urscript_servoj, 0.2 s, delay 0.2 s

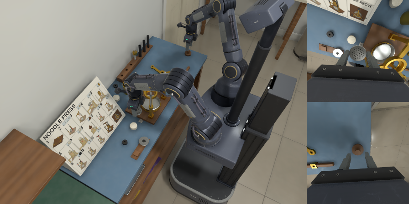R joints 11 30 -26 97 -6 45 -29, 420 -438 867, 0 0 -100, 0 -100 0, 44. L joints -14 24 -13 106 -19 53 27, 435 221 939, 0 0 -100, 23 -97 0, 54. Torso joints 498. Base. Camera -28 857 2077, 29 -51 -81, -87 -48 -1
servoj([0.1862, 0.5249, -0.4563, 1.6926, -0.1061, 0.7798, -0.4979]) # right
rq_move(154) # right
servoj([-0.2412, 0.4114, -0.2337, 1.8547, -0.3251, 0.9224, 0.4638]) # left
rq_move(129) # left
set_torso([0.498])
set_base([0.000, 0.000, 0.0000])

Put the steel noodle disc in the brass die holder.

servoj([-0.4209, 0.4648, -0.1357, 1.7854, -0.3197, 1.0228, 0.5511]) # left
rq_move(153) # left
set_base([0.000, 0.000, -0.0001])
